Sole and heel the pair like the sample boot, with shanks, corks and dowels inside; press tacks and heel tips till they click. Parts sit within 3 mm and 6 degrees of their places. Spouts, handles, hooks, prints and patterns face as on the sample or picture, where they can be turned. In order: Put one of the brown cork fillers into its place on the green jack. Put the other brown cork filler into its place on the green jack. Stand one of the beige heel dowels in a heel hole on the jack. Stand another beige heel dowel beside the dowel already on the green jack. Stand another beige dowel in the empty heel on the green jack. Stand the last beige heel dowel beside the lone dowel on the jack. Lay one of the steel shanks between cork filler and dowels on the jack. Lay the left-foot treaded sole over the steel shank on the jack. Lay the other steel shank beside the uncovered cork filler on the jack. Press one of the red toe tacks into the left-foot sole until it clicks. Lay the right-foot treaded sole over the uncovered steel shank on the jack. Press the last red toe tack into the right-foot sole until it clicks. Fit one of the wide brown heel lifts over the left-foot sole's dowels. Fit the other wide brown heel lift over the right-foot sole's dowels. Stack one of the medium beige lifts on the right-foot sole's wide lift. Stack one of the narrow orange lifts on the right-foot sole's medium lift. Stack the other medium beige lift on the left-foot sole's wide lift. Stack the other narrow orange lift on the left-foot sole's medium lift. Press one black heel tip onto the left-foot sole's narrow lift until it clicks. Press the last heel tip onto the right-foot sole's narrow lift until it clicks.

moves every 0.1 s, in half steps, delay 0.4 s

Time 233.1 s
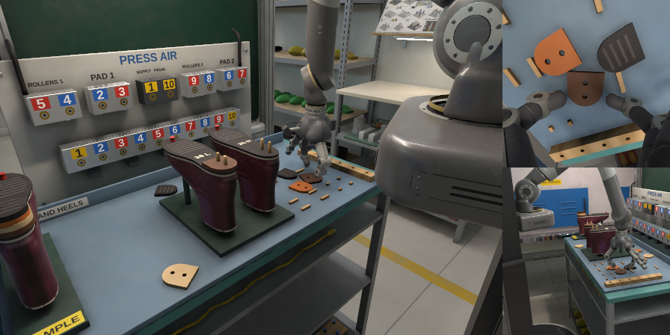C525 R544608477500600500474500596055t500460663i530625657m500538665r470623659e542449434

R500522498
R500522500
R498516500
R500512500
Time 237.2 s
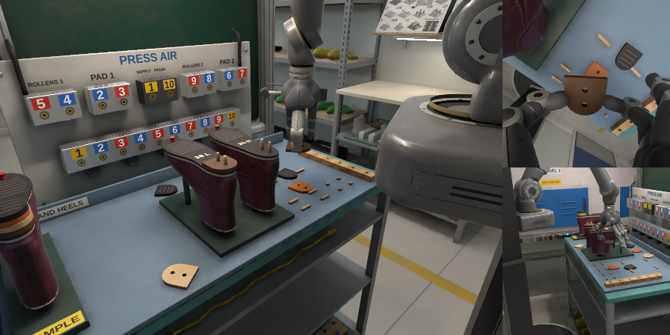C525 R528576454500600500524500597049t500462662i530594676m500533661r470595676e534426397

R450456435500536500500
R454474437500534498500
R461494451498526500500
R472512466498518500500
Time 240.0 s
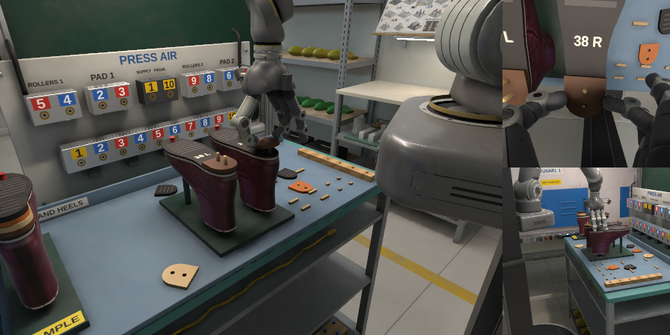C525 R507564424498600497576503565049t500461661i530594676m500533660r470595676e539417373

hold
hold
hold
hold
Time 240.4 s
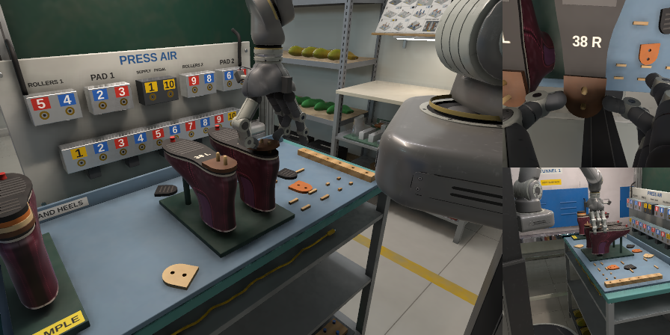C525 R507565424498600497576503565049t500460661i530594676m500533659r470595676e539418373

R500498498
R500498498503500505500
R500498498506500511500
R500500498507500514500
R502500498507502516500
R502504498506500511500
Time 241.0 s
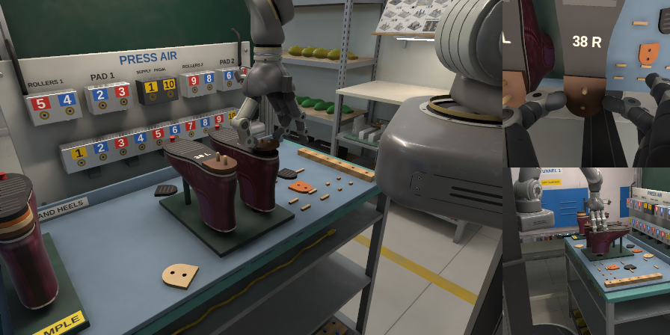C525 R507564424497600498576503565049t500460661i530594676m500533659r470595676e539418373

R500508500
R500512500
R502516500
R502516500
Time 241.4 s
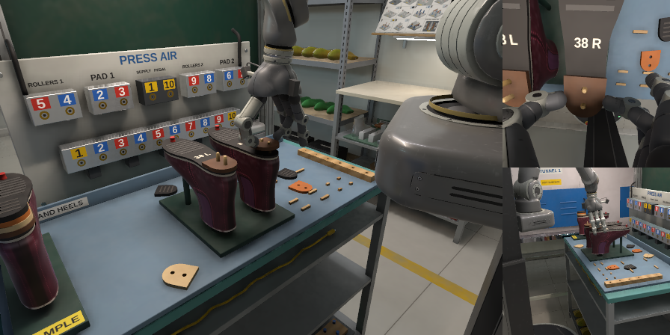C525 R507564424487599503576508564049t500460661i530594676m500533659r470595676e545415374

R502518498
R502518498
R502518498
R500498500
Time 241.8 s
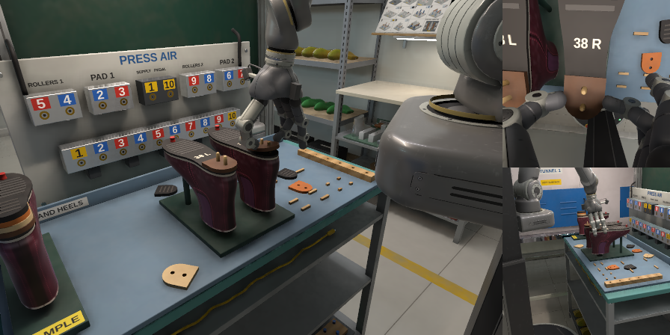C525 R507566425486599504576508565049t500460661i530594676m500532659r470595676e545415375

hold
hold
hold
hold
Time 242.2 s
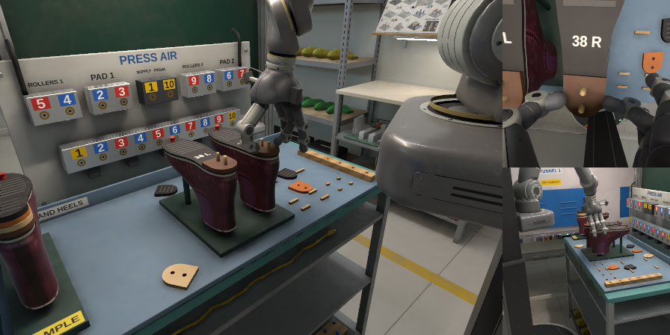C525 R507568424486599504576509565049t500460661i530594676m500532659r470595676e544416376

hold
R500498502t500510497m500487496
Rt500500499m500499500
Rt500499502m500501500
R500498502t500497505m500503502
Rt500496506m500504504
Rt500500501i500513493m500505506r500515492
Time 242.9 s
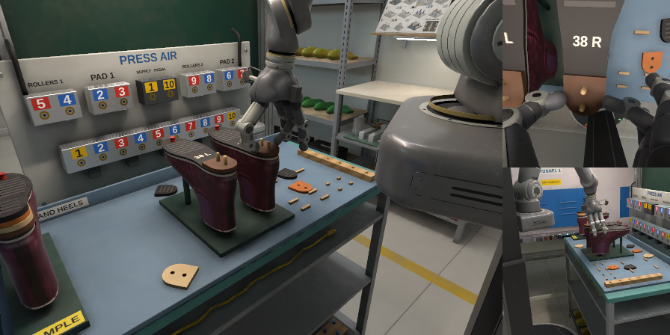C525 R507567424486599504576508565049t500460661i530594676m500532659r470595676e544416375

Ri500522488r500519489
Rt500503498r500519489
Rt500502498i500512492r500514490
Ri500508494
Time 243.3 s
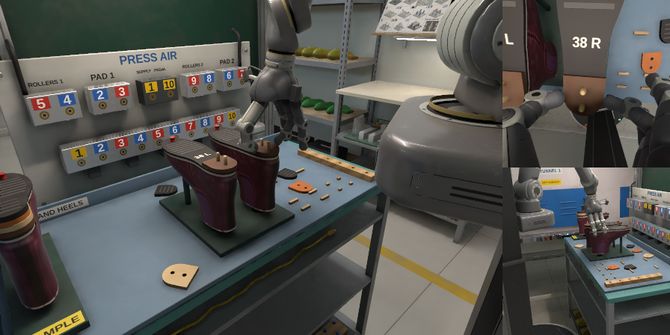C525 R507567425486599504576508565056t500457666i530594676m500536662r470595676e545416375

R500492500
R500478500r500502498
R498466498500496500500i500503498r500503498
R495460493500490500500i500503497r500504497
